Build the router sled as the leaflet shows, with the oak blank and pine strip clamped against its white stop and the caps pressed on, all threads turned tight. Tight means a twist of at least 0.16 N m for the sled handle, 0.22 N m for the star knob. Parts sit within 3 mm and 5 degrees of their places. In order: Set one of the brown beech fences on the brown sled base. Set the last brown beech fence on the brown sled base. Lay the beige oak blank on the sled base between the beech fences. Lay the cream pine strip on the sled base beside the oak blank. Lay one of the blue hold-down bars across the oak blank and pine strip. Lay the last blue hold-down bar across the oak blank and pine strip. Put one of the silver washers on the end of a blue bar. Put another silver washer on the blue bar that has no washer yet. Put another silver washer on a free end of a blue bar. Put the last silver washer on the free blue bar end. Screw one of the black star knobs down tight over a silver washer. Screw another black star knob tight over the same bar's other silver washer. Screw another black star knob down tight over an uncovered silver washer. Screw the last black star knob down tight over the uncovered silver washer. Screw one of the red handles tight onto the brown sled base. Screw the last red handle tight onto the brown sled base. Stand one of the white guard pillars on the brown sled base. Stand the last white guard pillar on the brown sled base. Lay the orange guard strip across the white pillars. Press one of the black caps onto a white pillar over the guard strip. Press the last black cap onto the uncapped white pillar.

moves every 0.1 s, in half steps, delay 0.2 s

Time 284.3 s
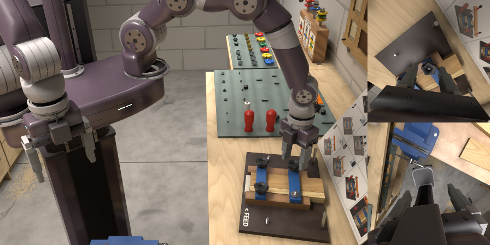C533 R435621398499600501416499445094e401514433 L570674463499600500559500419052e534558475

L500472555500448500500
L502480565500438500500
L502484570500432500500
L501486572502432499500
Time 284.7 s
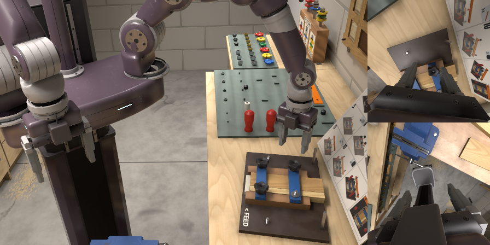C533 R435621398499600501416500445094e401514433 L571667474500600499584500446057e533552483

L499486573503432501500
L500488571500432500500
L501488572500432500500
L500490571500432500500
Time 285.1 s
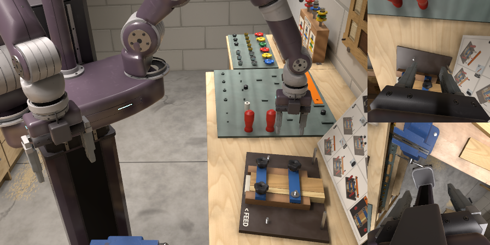C533 R435621398499600501416500445094e401514433 L572665489500600499600500496057e533549493

L500490571502432499500
L500492571502432499500
L500492571500432500500
L502494570500432500500
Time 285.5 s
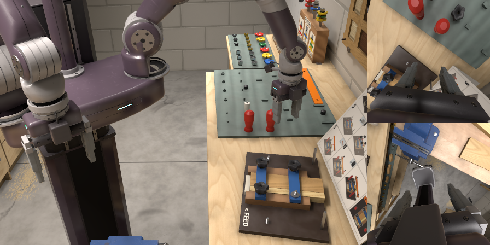C533 R435621398499600501416500445094e401514433 L572663505500600500588500547057e532548502

L500496571501432502500
L500500571501432502500
L503502572502432499500
L500502571502432499500
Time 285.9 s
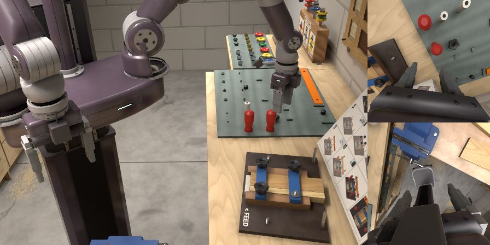C533 R434621398499600501416500445094e401514433 L573663520500600499553501585057e532550512

L499504569500434500500
L499510564500436500500
L500518555502446499500
L502528540502460499500
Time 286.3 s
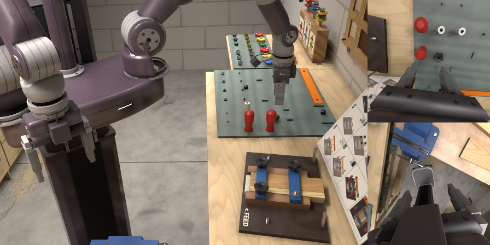C533 R434621399499600501416500445094e401514433 L573665536499600499504501600057e532554521

L499536523502478499500
L499538510502490499500
L499530503
L498520501
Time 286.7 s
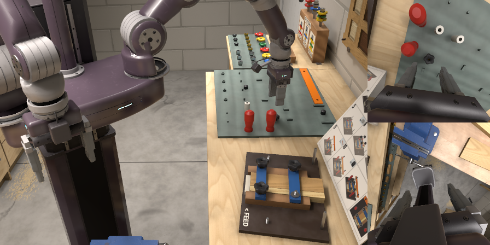C533 R434620399499600501416500445094e401514433 L574672542500600500484500599057e533560525

hold
L497500499
hold
hold
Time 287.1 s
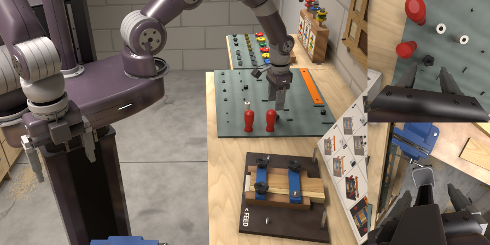C533 R434621399499600501416499446094e401514433 L574675542500600500484500599057e534563525

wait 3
L497508499
L497520499498500501500
L496536497
L499544498
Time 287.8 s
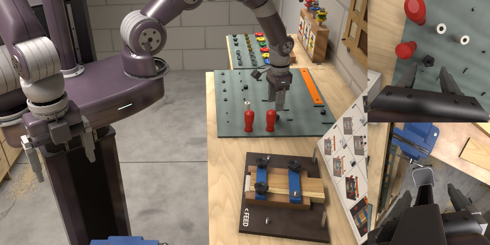C533 R434621398499600501416500445094e401514433 L574678542499600500484500599057e535565525

L497544499499502498500
L497534499
L497522499
L499510498
